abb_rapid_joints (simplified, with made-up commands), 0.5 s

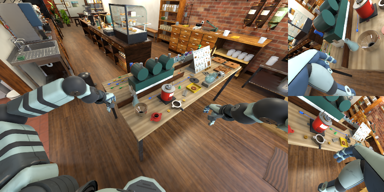R joints 149 55 38 125 54 9 -28, 475 -269 1118, 0 -1 -100, 100 1 0, 64, tips 12 1 105, 20 78 105, 5 77 106, -9 33 56. L joints 105 65 96 125 84 16 -31, 468 270 1110, -1 0 -100, -100 -1 1, 49, tips 13 2 105, 13 -81 106, 5 -37 62, -9 -34 55. Torso joints 828. Base. Head 10 45. Camera 134 16 1564, 70 12 -71, 18 -98 0
T_ROB_R: MoveAbsJ [148.5,54.6,37.7,125.4,54.3,8.7,-28.3], v10, fine, tool0;
T_ROB_R: g_MoveTo 64.1;
T_ROB_R: Set_thumb [12.5,1.0,104.5];
T_ROB_R: Set_index [20.0,77.8,105.3];
T_ROB_R: Set_middle [5.1,77.5,105.6];
T_ROB_R: Set_ring [-8.5,33.3,55.6];
T_ROB_L: MoveAbsJ [104.6,64.6,95.8,124.7,83.9,15.8,-31.0], v10, fine, tool0;
T_ROB_L: g_MoveTo 48.6;
T_ROB_L: Set_thumb [13.2,2.3,104.8];
T_ROB_L: Set_index [12.8,-81.2,105.5];
T_ROB_L: Set_middle [5.0,-36.6,62.4];
T_ROB_L: Set_ring [-8.5,-33.7,55.1];
Set_torso [827.7];
Set_base [0.0,0.0,0.0];
Set_head [10.1,44.9];

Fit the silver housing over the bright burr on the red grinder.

T_ROB_R: MoveAbsJ [148.5,54.5,37.7,125.3,54.3,8.7,-28.3], v200, fine, tool0;
T_ROB_R: g_MoveTo 63.9;
T_ROB_R: Set_thumb [12.6,1.0,104.5];
T_ROB_R: Set_index [19.8,76.8,105.1];
T_ROB_R: Set_middle [5.1,77.4,105.6];
T_ROB_R: Set_ring [-8.5,33.3,55.7];
T_ROB_L: MoveAbsJ [104.6,64.6,95.8,124.6,83.8,15.8,-31.0], v150, fine, tool0;
T_ROB_L: g_MoveTo 48.9;
T_ROB_L: Set_thumb [13.3,2.0,104.7];
T_ROB_L: Set_index [12.8,-81.5,105.5];
T_ROB_L: Set_middle [5.1,-36.7,61.8];
T_ROB_L: Set_ring [-8.5,-33.8,55.1];
Set_base [53.9,-91.5,5.6];
